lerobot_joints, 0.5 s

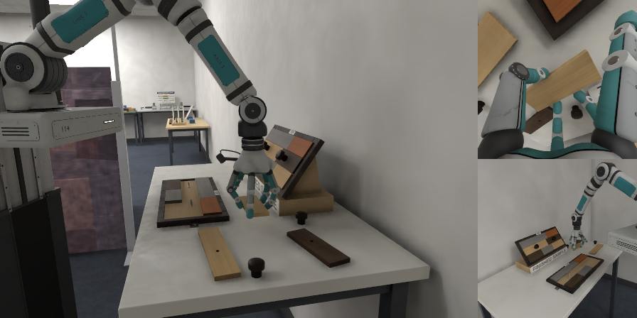R joints -10 49 97 0 33 -12, 603 97 64, 0 0 -100, 93 37 0, 60, tips 0 -36 147, 109 -36 132, 23 31 146, -23 31 147, -106 -35 135. Torso joints 812. Base. Camera 723 -730 364, -18 96 -21, 98 18 -2
{"j1.pos": -10.0, "j2.pos": 48.9, "j3.pos": 97.4, "j4.pos": -0.1, "j5.pos": 33.4, "j6.pos": -11.6, "grip.pos": 38, "thumb_x.pos": 0.0, "thumb_y.pos": -35.8, "thumb_z.pos": 146.5, "index_x.pos": 109.5, "index_y.pos": -35.7, "index_z.pos": 132.3, "middle_x.pos": 22.8, "middle_y.pos": 31.4, "middle_z.pos": 146.4, "ring_x.pos": -22.5, "ring_y.pos": 31.4, "ring_z.pos": 146.6, "little_x.pos": -105.6, "little_y.pos": -34.7, "little_z.pos": 135.0, "t1.pos": 812.2, "forward.pos": 0.0, "left.pos": 0.0, "turn_left.pos": 0.0}

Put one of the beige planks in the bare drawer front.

{"j1.pos": -14.6, "j2.pos": 38.5, "j3.pos": 118.7, "j4.pos": -0.2, "j5.pos": 22.8, "j6.pos": -7.0, "grip.pos": 28, "thumb_x.pos": 0.0, "thumb_y.pos": -32.4, "thumb_z.pos": 145.4, "index_x.pos": 110.0, "index_y.pos": -35.9, "index_z.pos": 131.9, "middle_x.pos": 22.1, "middle_y.pos": 29.5, "middle_z.pos": 145.9, "ring_x.pos": -21.1, "ring_y.pos": 28.9, "ring_z.pos": 146.7, "little_x.pos": -105.7, "little_y.pos": -34.8, "little_z.pos": 134.9, "t1.pos": 812.2, "forward.pos": 0.0, "left.pos": 0.0, "turn_left.pos": 0.0}
